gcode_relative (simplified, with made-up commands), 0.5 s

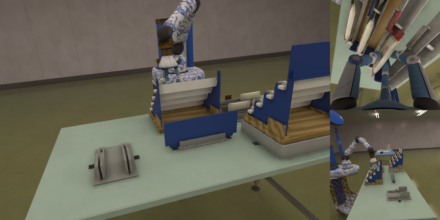R 516 -192 197, 13 1 -99, 99 0 13, 24, tips 0 -19 146, 17 12 148, -18 11 148. Base. Camera 1552 -500 492, -90 24 -36, 28 96 -7

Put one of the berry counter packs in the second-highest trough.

G91 G1 X0.0 Y0.3 Z-0.6 A0.0 B0.0 C0.0 S31.1
M100 (thumb) 0.0 -11.4 2.6
M100 (index) 6.6 6.4 1.7
M100 (middle) -8.5 7.2 2.7
